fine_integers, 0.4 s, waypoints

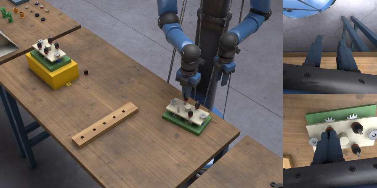R 407 116 120, 0 0 -100, 0 100 0, 5. L 215 203 96, 0 0 -100, 43 90 0, 30. Base. Camera 1505 579 1215, -62 -39 -68, -54 84 0
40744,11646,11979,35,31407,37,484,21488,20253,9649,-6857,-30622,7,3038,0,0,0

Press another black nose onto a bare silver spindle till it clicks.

40744,11646,11379,33,31485,5,0,21417,20263,9613,-6857,-30622,6,3037,-21,-20,-1
